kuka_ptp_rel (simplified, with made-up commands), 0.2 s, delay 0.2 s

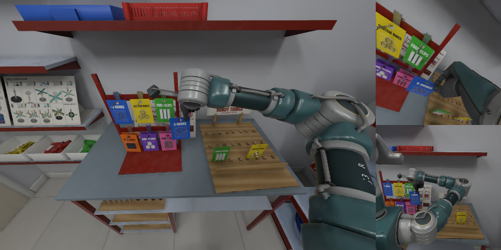R joints 103 41 -83 117 59 -92 85, 548 -74 337, 17 3 -98, 97 -19 17, 0, tips 15 41 125, 16 54 125, 7 45 64, -10 41 57, -22 42 52. Torso joints 754. Base. Camera 139 -17 627, 77 -12 -63, -16 -99 0

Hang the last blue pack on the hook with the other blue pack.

PTP_REL {A1 1.16, A2 -8.25, A3 0.36, A4 -4.94, A5 0.98, A6 -2.37, A7 3.35}
